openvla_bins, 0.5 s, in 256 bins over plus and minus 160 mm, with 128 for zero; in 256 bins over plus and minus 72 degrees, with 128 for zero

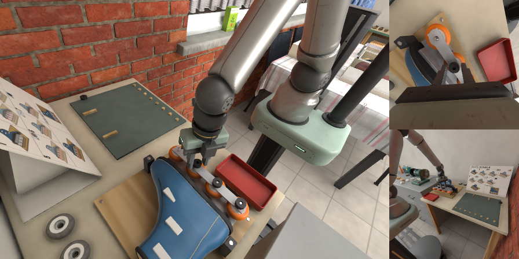R 8 92 529, -14 72 68, 93 -14 34, 35. Base. Camera 526, 14 -71 -69

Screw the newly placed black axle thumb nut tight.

128 128 128 142 56 59 81 128 128 128
